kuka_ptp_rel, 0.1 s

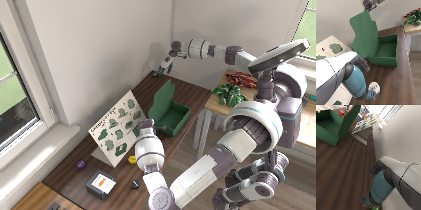R joints 91 38 -79 50 114 -62 -82, 900 -328 121, 17 -5 -98, 20 98 -1, 70, tips 21 13 153, 30 103 154, 6 103 154. L joints 47 63 -43 118 72 -54 1, 575 229 114, -9 -10 -99, -73 69 -1, 70, tips 21 -13 153, 30 -103 155, 6 -103 154. Torso joints 516. Base. Camera -73 1025 1361, 44 -57 -69, -79 -62 1

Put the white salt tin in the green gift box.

R: GRIP(70.9)
L: PTP_REL {A1 -0.50, A2 -0.38, A3 -0.27, A4 -0.71, A5 -0.37, A6 0.62, A7 -0.56}
L: GRIP(69.9)
